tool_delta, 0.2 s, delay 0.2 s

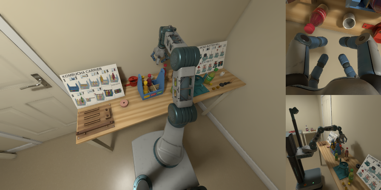R 136 482 750, -1 94 34, -96 -10 24, 45, tips 0 -32 157, 31 0 157, 0 32 157, -32 0 158. Base. Camera 733, 0 80 60, 100 0 0

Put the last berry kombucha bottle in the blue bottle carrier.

R458438539502497503501t500501500i500500500m500500500r500500500
